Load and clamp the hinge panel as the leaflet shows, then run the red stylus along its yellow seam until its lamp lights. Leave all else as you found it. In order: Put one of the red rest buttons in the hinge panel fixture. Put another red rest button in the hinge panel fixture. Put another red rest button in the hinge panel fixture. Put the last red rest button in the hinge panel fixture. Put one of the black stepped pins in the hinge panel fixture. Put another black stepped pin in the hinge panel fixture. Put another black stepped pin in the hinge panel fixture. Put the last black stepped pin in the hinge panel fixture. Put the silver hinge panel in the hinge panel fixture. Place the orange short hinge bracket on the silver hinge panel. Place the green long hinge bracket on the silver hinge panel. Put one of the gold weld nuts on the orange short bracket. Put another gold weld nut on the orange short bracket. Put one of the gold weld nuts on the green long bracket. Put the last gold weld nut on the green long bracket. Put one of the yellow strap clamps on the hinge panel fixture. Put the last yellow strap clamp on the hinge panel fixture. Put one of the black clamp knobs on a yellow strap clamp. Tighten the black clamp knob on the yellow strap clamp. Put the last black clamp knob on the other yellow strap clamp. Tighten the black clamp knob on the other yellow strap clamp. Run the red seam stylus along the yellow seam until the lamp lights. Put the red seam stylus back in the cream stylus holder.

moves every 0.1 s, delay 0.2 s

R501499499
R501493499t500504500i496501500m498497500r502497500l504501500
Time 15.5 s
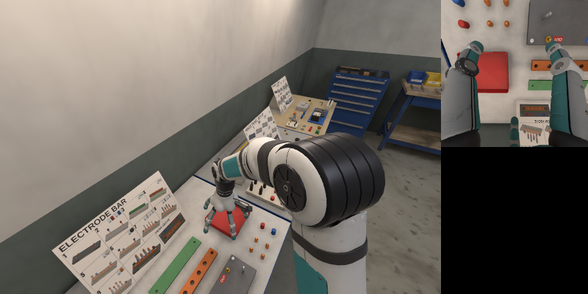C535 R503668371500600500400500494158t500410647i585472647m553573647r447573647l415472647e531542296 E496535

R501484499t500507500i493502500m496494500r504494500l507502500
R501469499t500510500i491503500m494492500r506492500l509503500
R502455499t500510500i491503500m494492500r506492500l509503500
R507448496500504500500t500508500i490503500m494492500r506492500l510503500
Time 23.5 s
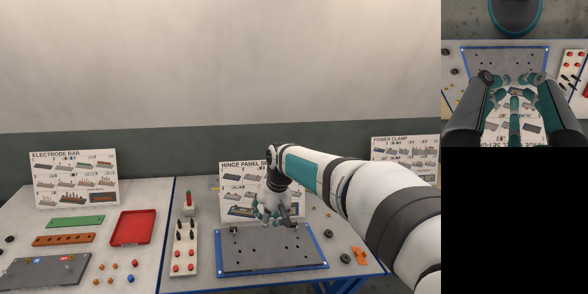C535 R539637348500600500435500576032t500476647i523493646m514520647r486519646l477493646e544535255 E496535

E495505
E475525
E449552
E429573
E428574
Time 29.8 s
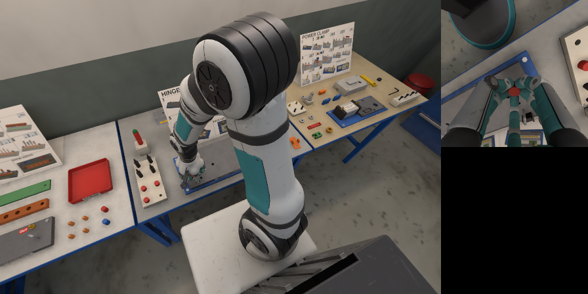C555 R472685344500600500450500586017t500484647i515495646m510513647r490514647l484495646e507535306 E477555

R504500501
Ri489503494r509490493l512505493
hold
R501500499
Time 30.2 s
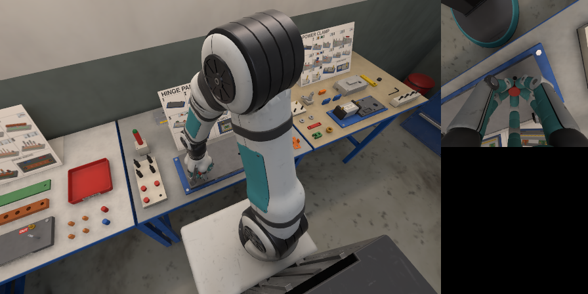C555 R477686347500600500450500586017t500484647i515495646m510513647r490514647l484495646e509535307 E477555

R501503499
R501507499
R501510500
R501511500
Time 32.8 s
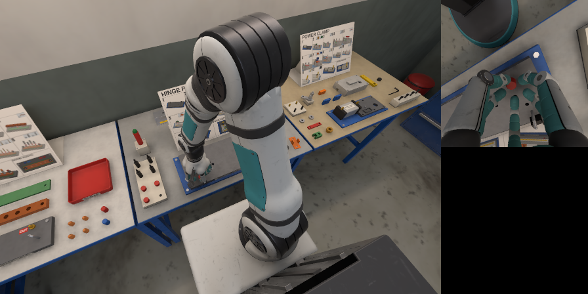C555 R474688346500600500450500586033t500475646i523492646m514520647r486520646l477493647e506536308 E477555

R446502493
R446503493
R447504492
R451503492
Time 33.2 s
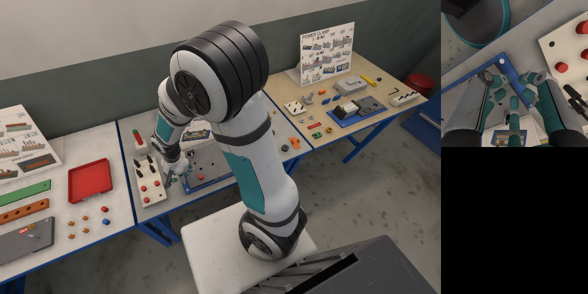C555 R453685343501600500450500586033t500476646i523492646m514520647r486520646l477493647e498539307 E477555

R462502494
R476501497
R489500499
hold
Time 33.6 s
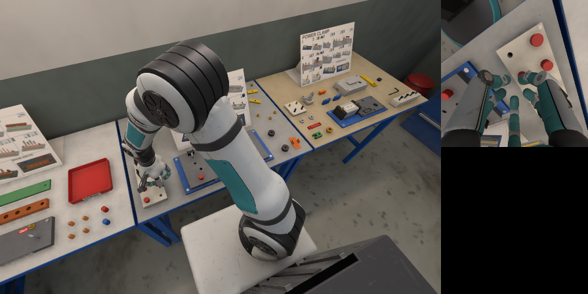C555 R433687340501600500450500586033t500476646i523492646m514520647r486520646l477493647e487544307 E477555

R501499499
hold
hold
hold
hold
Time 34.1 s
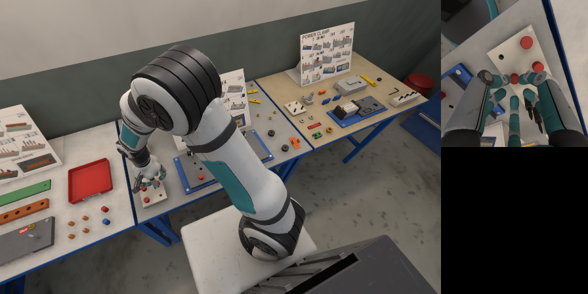C555 R429687340500600500450500586033t500476646i523492646m514520647r486520646l477493647e485546307 E477555

hold
R501503499
R502509498
R501515498
R501517499t500501500i499501500m499499500r501499500l502500500
R501515499t500505500i496502500m497496500r503497500l505501500
R502510499
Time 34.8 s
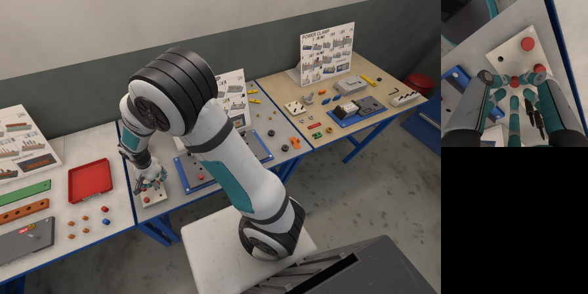C555 R429691340500600500450500586033t500476646i523492646m514520647r486520646l477493647e483547308 E477555

R502504499t500505500i495501500m497496500r503496500l505502500
Rt500505500i495501500m497496500r502496500l505502500
Rt500505500i495501500m497496500r502496500l505502500
R501499500t500505500i495502500m497495500r503496500l506502500
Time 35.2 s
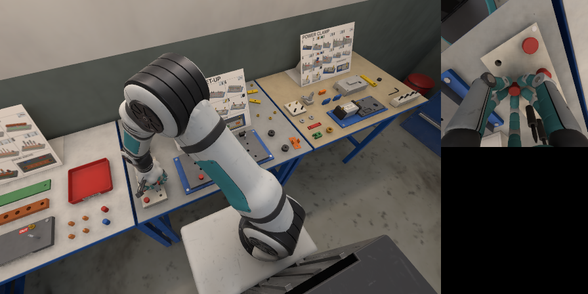C555 R429696339500600500450500586024t500481646i519494647m512517647r488517646l481494647e480550310 E477555

Rt500501500i499500500m499498499r501499500l502501499
Rt500504498i495502497m496495497r503495497l507502496
R501498500t500507495i490503494m493491493r506492494l511504493
R501490500t500509494i487504492m492489492r508489492l514505491
R503480500i488504493r507490493l513504492
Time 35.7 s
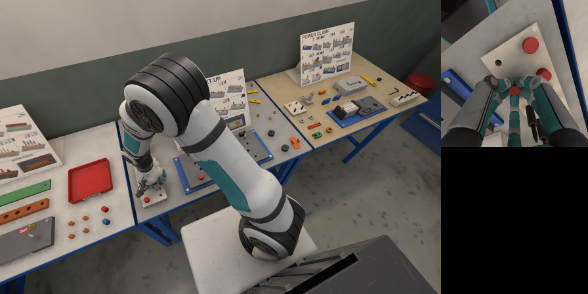C555 R429696340500600500450500586019t500483647i516494647m510514648r490514647l484495648e480550310 E477555

R511471502t500508496
R521469505
R536477510r507491494
R548489515
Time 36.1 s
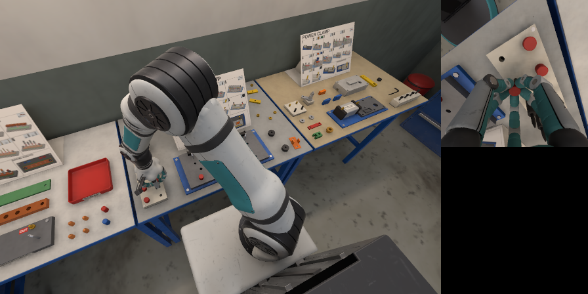C555 R431689340500600500449500586017t500484646i515495646m510514647r490514646l485495647e485546308 E477555

R553495517
R554497517
R554497516500500500500
R555497516
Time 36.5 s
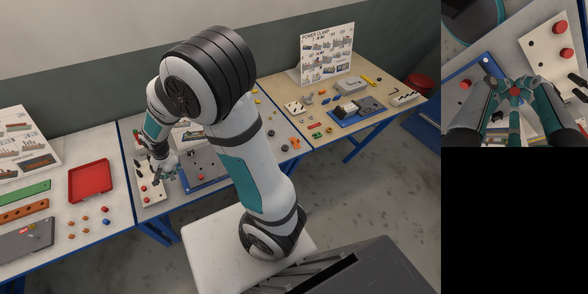C555 R449683346500600500450500586017t500484646i515495646m510514646r490513646l485495647e497539307 E477555

R555498516
R554499516
R554500517
R555501517
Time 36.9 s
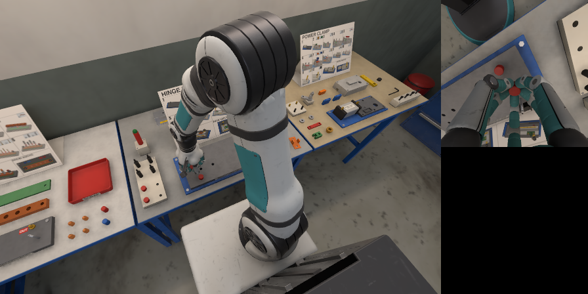C555 R471682353499600500450500586017t500484646i515495646m510514646r490513646l485495647e508535308 E477555

R555501517
R555501517
R554501516
R554502516
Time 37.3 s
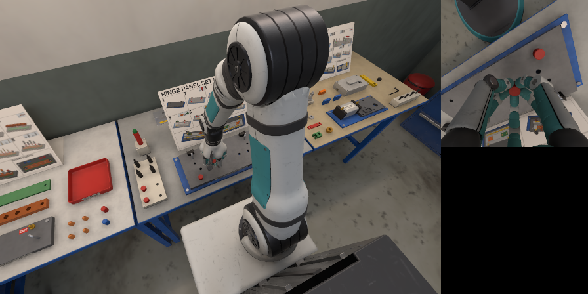C555 R494683360499600500450500586017t500484646i515495646m510514646r490513646l485495647e517534310 E477555

R555502517
R555502517
R554503517
R551504516
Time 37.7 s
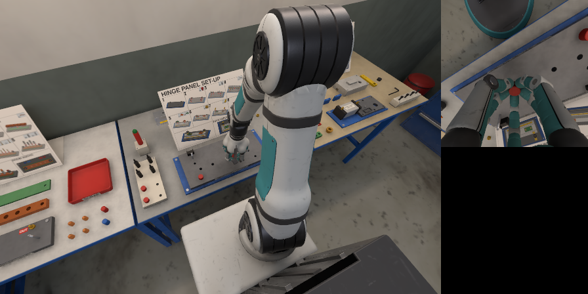C555 R517683368499600500450500586017t500484646i515495646m510514646r490513646l485495647e525535314 E477555

R540504513
R527504509
R514502505
hold
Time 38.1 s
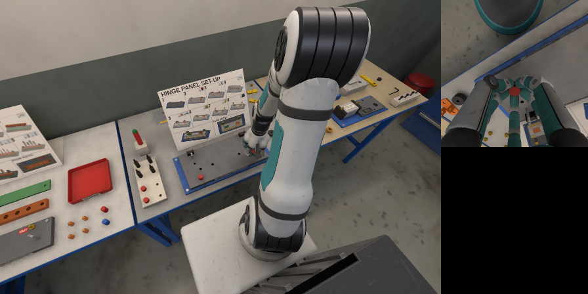C555 R537685374499600500450500586017t500484646i515495646m510514646r490513646l485495647e533537319 E477555

hold
hold
hold
hold
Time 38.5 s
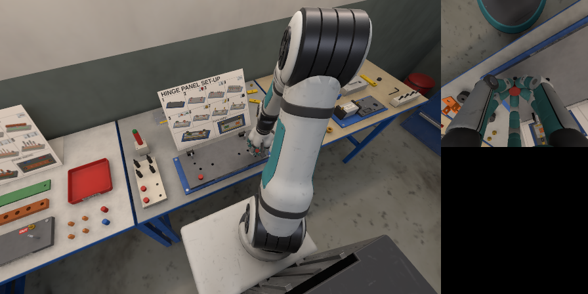C555 R541686376500600500450500586017t500484646i515495646m510514646r490513646l485495647e535538320 E477555

R499500499
hold
R500499499
hold
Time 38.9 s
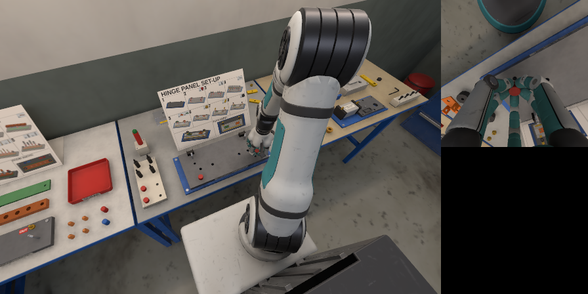C555 R541686375500600500450500586017t500484646i515495646m510514646r490513646l485495647e534538320 E477555

hold
R501504499
R501508499
R501510500
R500510500
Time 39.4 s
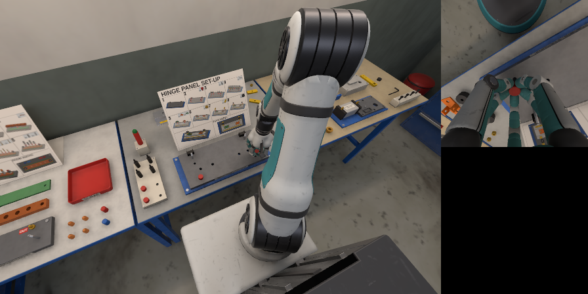C555 R541687375500600500450500586017t500484646i515495646m510514646r490513646l485495647e535538321 E477555

R500510499
R500509499
R501508499
R501507499
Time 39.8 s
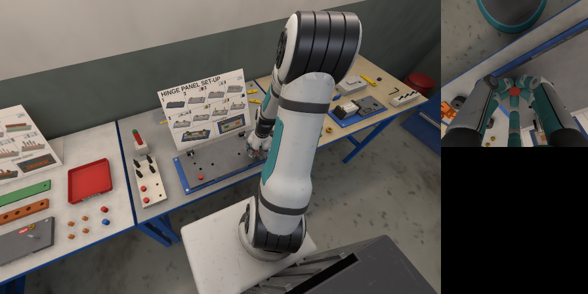C555 R541692376500600500450500586017t500484646i515495646m510514646r490513646l485495647e535540325 E477555

R501504499
hold
Rr506491494l512505493
hold
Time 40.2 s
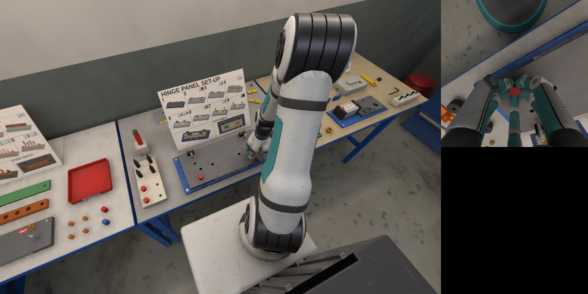C555 R541694376500600500450500586017t500484646i515495646m510514646r490514646l485495647e535542328 E477555

Rt500506497i491503495m495492495r505493496l509503495
Rt500502499i497501499m498497499r502497499l503501499
R500499499t500499500i501500500m501500500r500500501l500499500
Rr500501500l499500500
Rt500499499m500500499r500500499
Rt500499500i501500500m500501500r500501499l499500500
Rt500497500i503499500m502502500r498502500l497499500
Rt500494500i507498499m504505499r496505499l493497499
Ri506498500m503504500r496505500
R500498499t500496500i504499500m502503500r498503500l496499500
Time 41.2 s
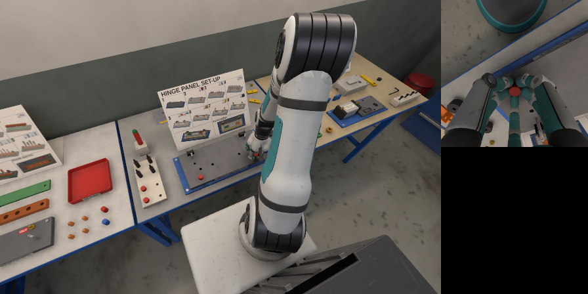C555 R541694376500600500450500586024t500481646i518494647m512516647r488516646l482494647e535542328 E477555

R499490498
R496481497
R486477492
R473478486
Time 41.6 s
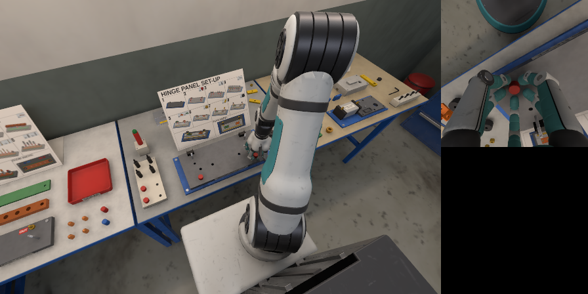C555 R540692375500600500450500586033t500476646i523493646m514520647r485520646l476493647e535541326 E477555

R461485482500501500500
R453494478
R450499477
R450500477500501501500
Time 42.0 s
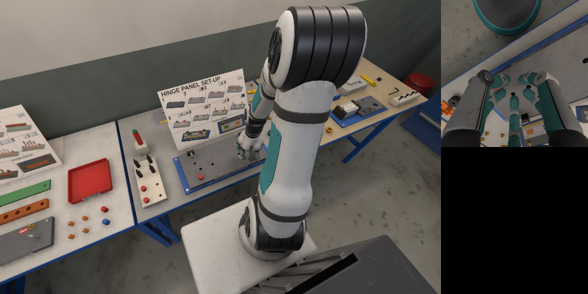C555 R527684369500600500450500587033t500476646i523493646m514520647r485520646l476493647e530536316 E477555

R451500477500502501500
R451500476
R450499477499501501500
R450499477500501501500
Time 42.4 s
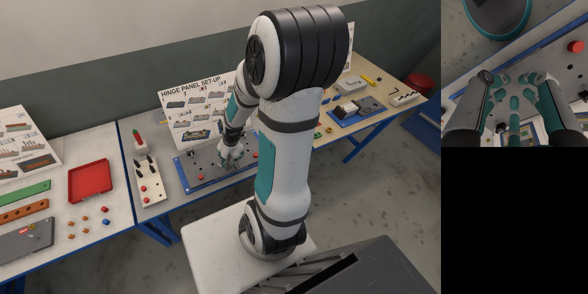C555 R506684360501600500452500588033t500476646i523493646m514520647r485520646l476493647e522534311 E477555

R450500477500501501500
R450500477499501501500
R450500477499502501500
R450500477
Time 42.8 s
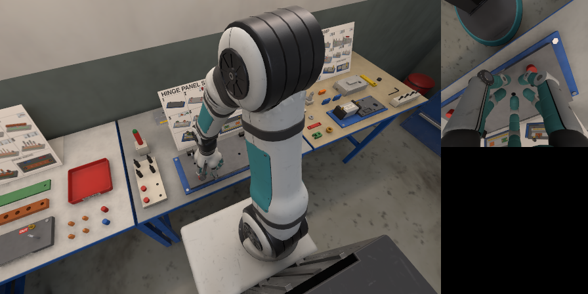C555 R484684350501600500453500588033t500476646i523493646m514520647r485520646l476493647e514534307 E477555

R450501477500501502500
R450501477500501502500
R451502477499501501500
R450502478499501501500
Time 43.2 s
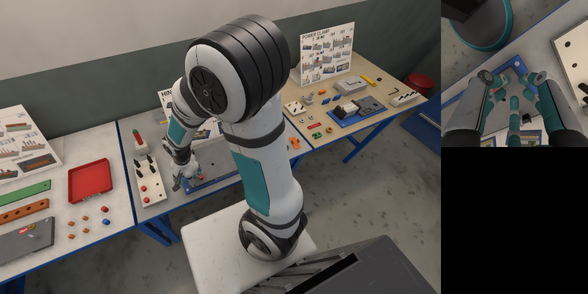C555 R463685340500600501455500589033t500476646i523493646m514520647r485520646l476493647e504535304 E477555

R450502478500502501500
R450502477
R451503477
R453503479499501501500
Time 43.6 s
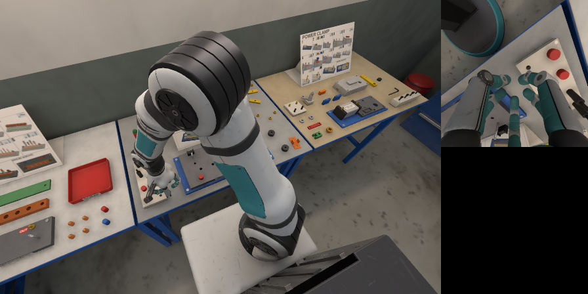C555 R441686330501600501457500590033t500476646i523493646m514520647r485520646l476493647e494539302 E477555

R464502484
R476501489
R489500494
hold
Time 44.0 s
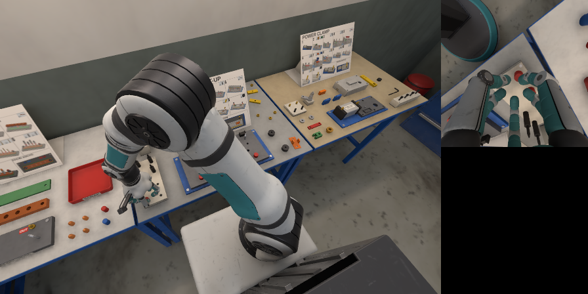C555 R424687322501600500458500591033t500476646i523493646m514520647r485520646l476493647e484544299 E477555

hold
hold
hold
hold
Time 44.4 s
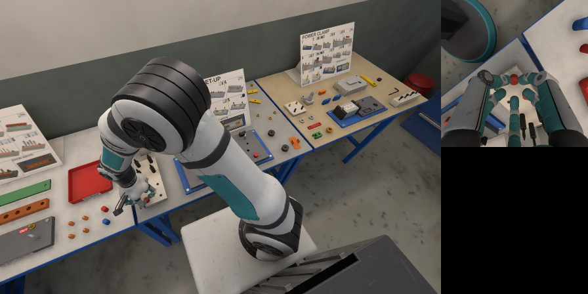C555 R422687321500600500458500591033t500476646i523493646m514520647r485520646l476493647e482545299 E477555

R502499500
hold
R502499500
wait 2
R501504499
R501510499500501500500
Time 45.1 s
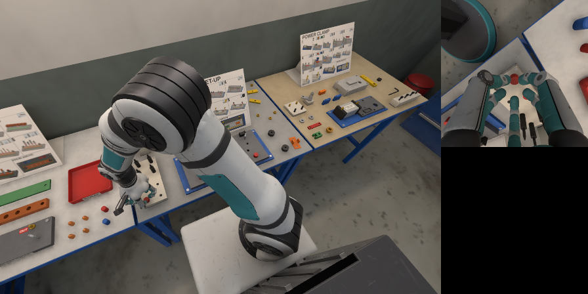C555 R422687321500600500458500591033t500476646i523493646m514520647r485520646l476493647e482545299 E477555

R501515500
R501517500t500501500i499500500m499499500r501499500l502500500
R502515499t500504500i496501500m497496500r502497500l505501500
R502509499
